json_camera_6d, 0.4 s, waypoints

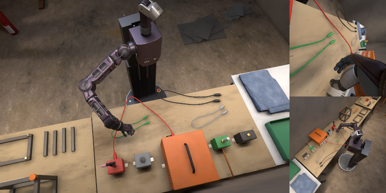R -111 256 1166, 7 82 56, 90 -29 32, 24, tips 13 22 104, 20 58 105, 6 59 105, -8 34 55, -18 32 50. Base. Camera 2123, -3 -44 -90
{"arm": {"position": [-0.111, 0.256, 1.166], "rotation": [-0.425, -0.487, 0.763, 0.903, -0.292, 0.317], "gripper": 0.024, "thumb": [0.013, 0.022, 0.104], "index": [0.020, 0.058, 0.105], "middle": [0.006, 0.059, 0.105], "ring": [-0.008, 0.034, 0.055], "little": [-0.018, 0.032, 0.050]}, "base": [0.000, 0.000, 0.000]}

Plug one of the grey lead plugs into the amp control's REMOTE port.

{"arm": {"position": [-0.051, 0.220, 1.182], "rotation": [-0.105, -0.795, 0.597, 0.991, -0.136, -0.007], "gripper": 0.026, "thumb": [0.013, 0.020, 0.104], "index": [0.020, 0.060, 0.105], "middle": [0.006, 0.059, 0.106], "ring": [-0.008, 0.034, 0.056], "little": [-0.018, 0.032, 0.050]}, "base": [0.000, -0.001, 0.000]}
